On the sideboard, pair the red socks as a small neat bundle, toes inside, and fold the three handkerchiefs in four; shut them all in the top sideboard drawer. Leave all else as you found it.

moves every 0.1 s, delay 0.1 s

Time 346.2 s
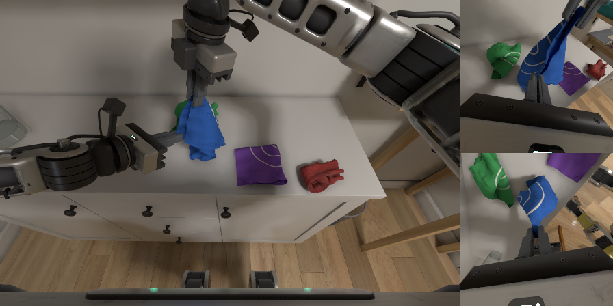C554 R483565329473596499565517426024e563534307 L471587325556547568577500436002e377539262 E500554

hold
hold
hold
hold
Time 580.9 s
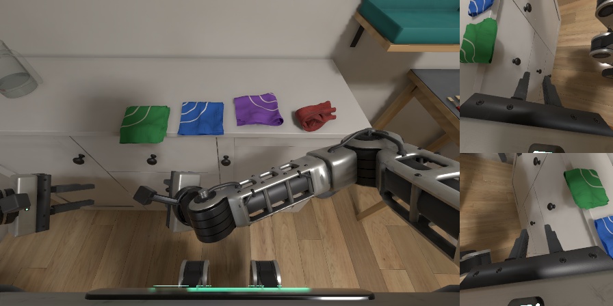C554 R464608299443565550512447584034e564568294 L417609297551571548497557418027e372520222 E500554

R528487510493516503500
R528487510494516503500e517498498
R528487509494516503500
R528486510494516503505
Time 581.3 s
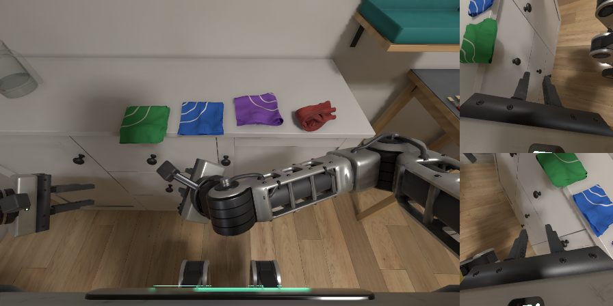C554 R476602303453568556534456583037e571569293 L417609297551571548497557418027e372520222 E500554

R528487510494516503500
R528487509494516503503
R528487509493516503500
R528486510494516503503
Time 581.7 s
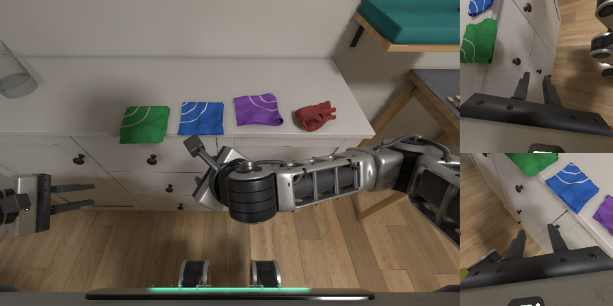C554 R489596307463572559555466576045e578569291 L417609297551571548497557418027e372520222 E500554

R528486510494516503500e514494498
R528487509494516503500e514493499
R528486510494516503500
R529486511494515503511
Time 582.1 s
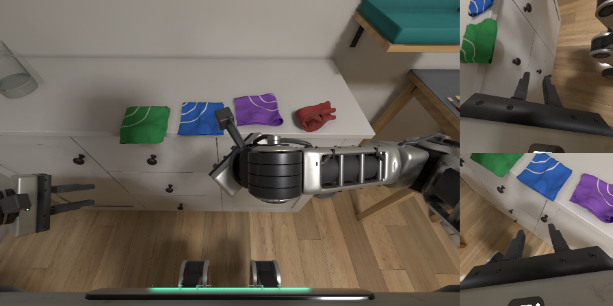C554 R501590311473576560573476564048e584567290 L417609297551571548497557418027e372520222 E500554

R534488515494515503500
R539489519494515502508
R542490521494514502500
R542490522494514503508
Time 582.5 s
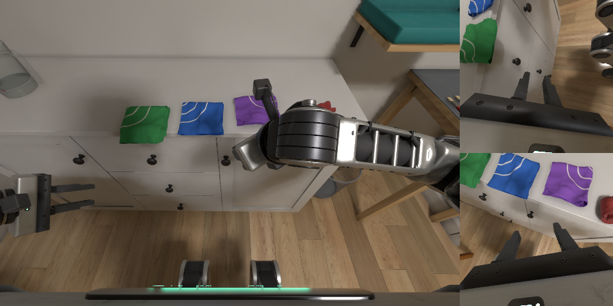C554 R515585317483580557587484547067e593563287 L417609297551571548497557418027e372520222 E500554

R542490521494514503500
R542489521495514502509
R542489522495514502500
R542489522494514503508e519484489
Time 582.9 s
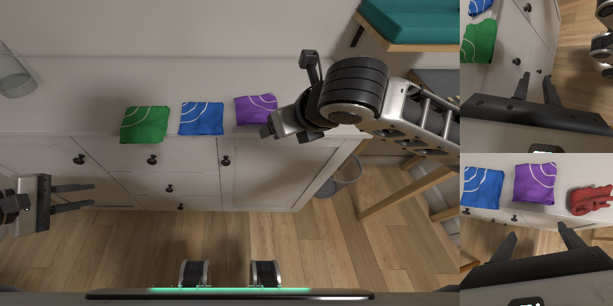C554 R534580326491584553595492529084e604558281 L417609297551571548497557418027e372520222 E500554

R542489522494514503500e519484489
R542489521495514502508
R542490521495514502500
R539490520495513502500
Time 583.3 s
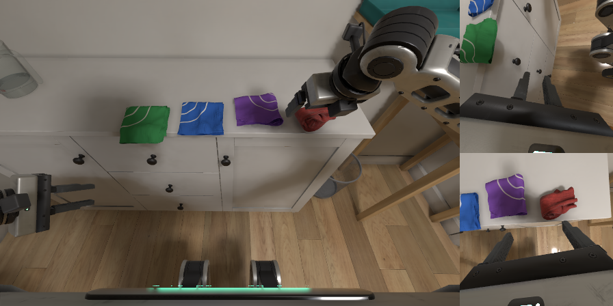C554 R552575335498588547600497510100e612552276 L417609297551571548497557418027e372520222 E500554

R525494512497509502500
R509498504
hold
R499500500
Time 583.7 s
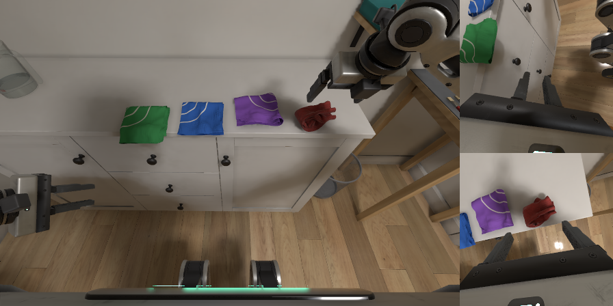C554 R563573340501591542600501496100e614549274 L417609297551571548497557418027e372520222 E500554

hold
hold
R499500501
hold
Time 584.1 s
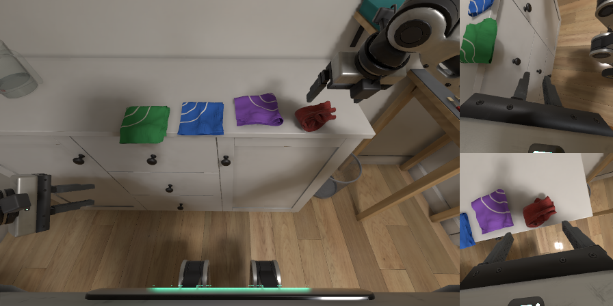C554 R563573340501591543600500496100e614549274 L417609297551571548497557418027e372520222 E500554

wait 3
L501501500
L503502501499501500500
L506502501498502499500
L509503502497502499500
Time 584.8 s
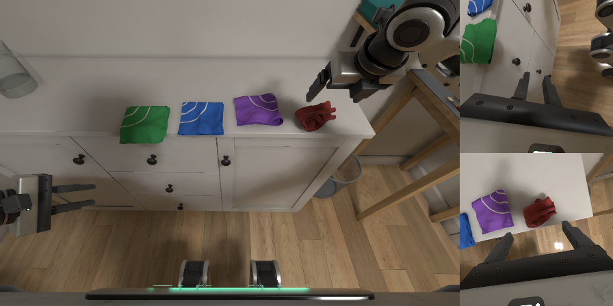C554 R562573340501590543600500496100e614549275 L418610297552571547497557418027e372520223 E500554

L511505502496503499500
L514506502496503499500
L516507502495503499500
L519508503495503499500
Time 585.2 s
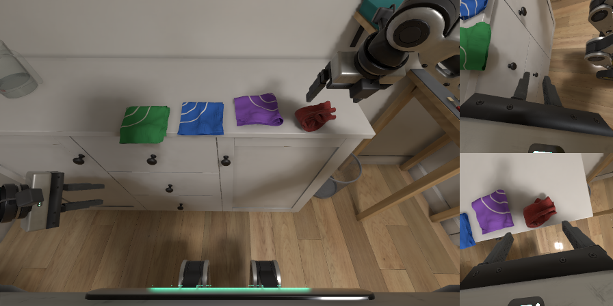C554 R562573340501590543600500496100e614549275 L422612298554573541494552415027e371522228 E500554

L520510503494503499500
L522510504494503499500
L523511504494502499500
L524512505494500499500
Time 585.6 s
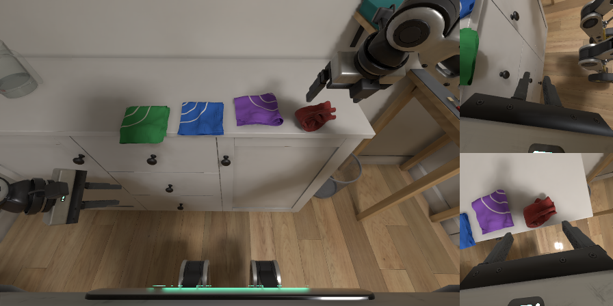C554 R562573340501590543600500496100e614549275 L431616300557575532491545411027e371527235 E500554

L526512507494498498500
L527511508494497498500e504525516
L527511509495495498500e505529511
L527511510496492497500e507531509
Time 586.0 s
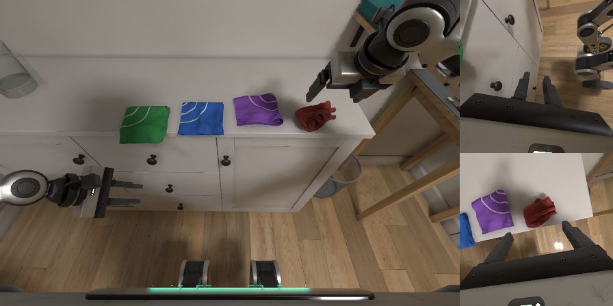C554 R562573340501590543600500496100e614549275 L442620302559576527493538408027e372537243 E500554

L526509513497489496500e508531506
L524507516497487496500e510532504
L522506517497485496500e511533501
L519505519498482494500e512532498
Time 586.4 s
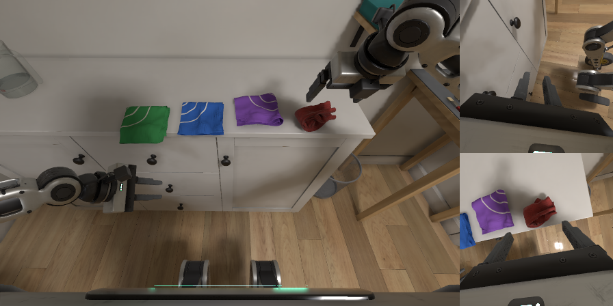C554 R562573340501590543600500496100e614549275 L453625307558575531508532406027e375551245 E500554

L514504520498480493500e514533493
L509502521498478493500
L503501520499476492500
L498501520499474491500
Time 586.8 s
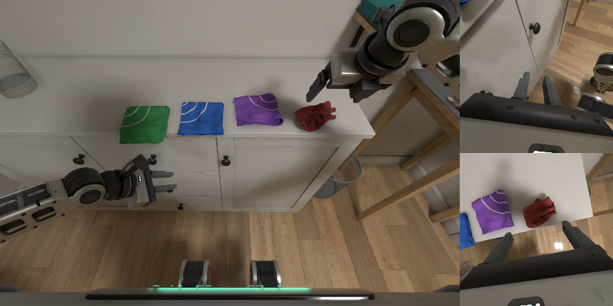C554 R562573340501590543600500496100e614549275 L460626316554571545537527411027e381564243 E500554

L492501519499473491500e517526482
L487501517500473491500e517522481
L482501515500474491500e517520479
L478502512500474491500e517518479
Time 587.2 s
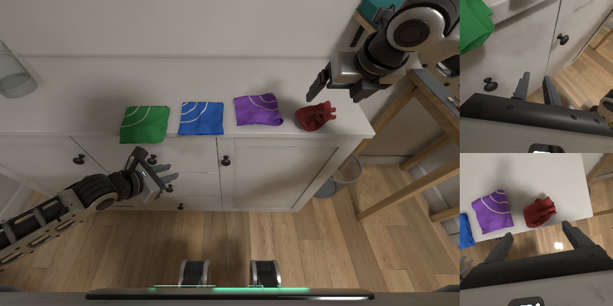C554 R562573340501591543600500496100e614549275 L457627324543565563571519432027e388575236 E500554

L476503508500475492500e516516479
L474503505501477493500e516513479
L474503503501478494500e515510480
L474503501501480495500e513508483
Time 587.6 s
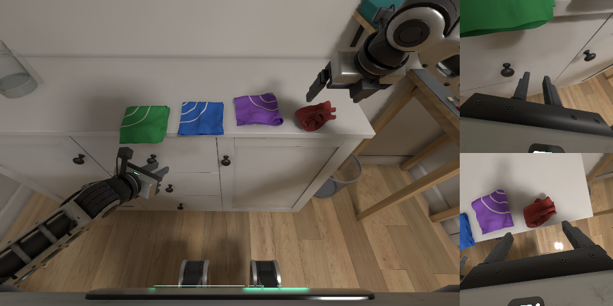C554 R562573340501591542600500496100e614549275 L447628328525561575592509463027e395582227 E500554

L477503499501483495500e511507484
L479503498501486496500e510506486
L483502498502489497500e508504489
L487501498501492498500e506502492
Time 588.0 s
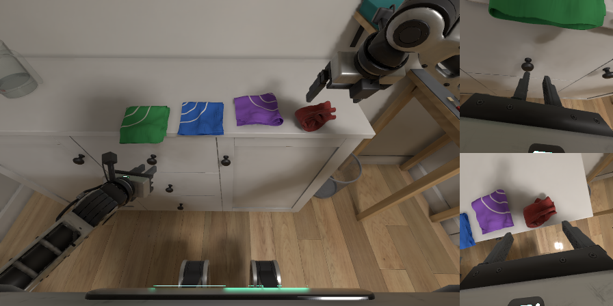C554 R562573340501591543600500496100e614549275 L437629328509559581599502488027e400585220 E500554

L492501498500495499500e504502495
L496500499500497500500e503501497
Le501501499
hold
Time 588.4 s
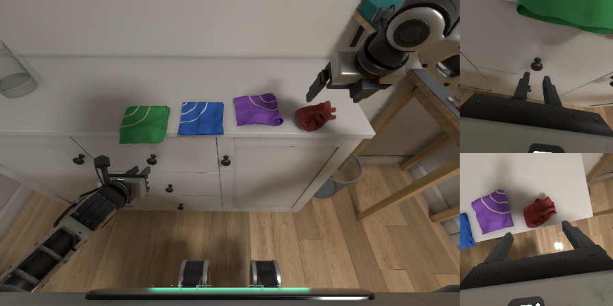C554 R562573340501591543600500496100e614549275 L433630327503558582600500496027e401585218 E500554

hold
hold
hold
L501503505500500500511
L501507510500500500522
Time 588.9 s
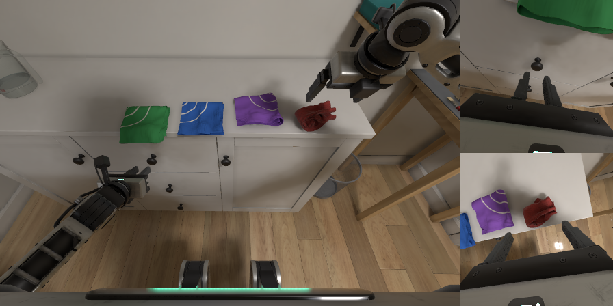C554 R562573340501590543600500496100e614549275 L433629327503558582600500497027e401585218 E500554

L501508511
L501508511500500500511
L501508511
L501508511
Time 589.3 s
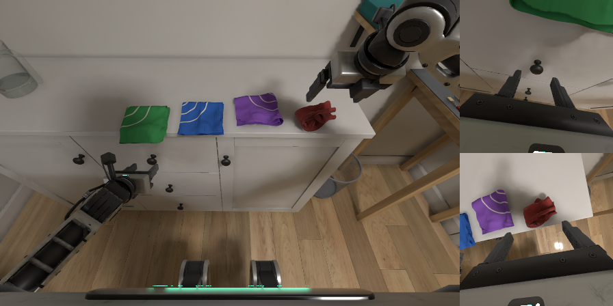C554 R562572340501590543600500496100e614549275 L433633332502558582600500497060e403588221 E500554

L500509512
L500509513
L500509513
L501509513
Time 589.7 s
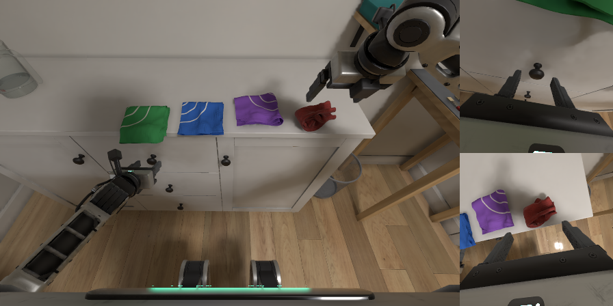C554 R562573340501590543600500496100e614549275 L434637337502558582600500497060e406590226 E500554

L500509513
L500509512
L500506507
hold
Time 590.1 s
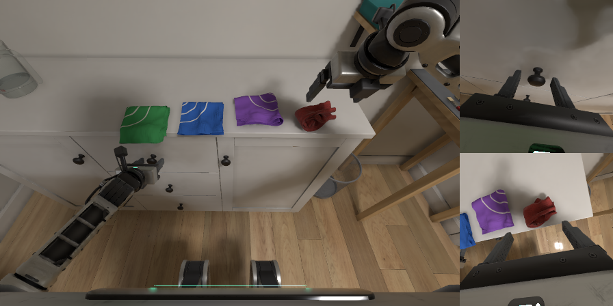C554 R562573340501590543600500496100e614549275 L434641343502558582600500497060e408592231 E500554

hold
L500499500500500500460
L500500500500500500460
L500500500500500500460
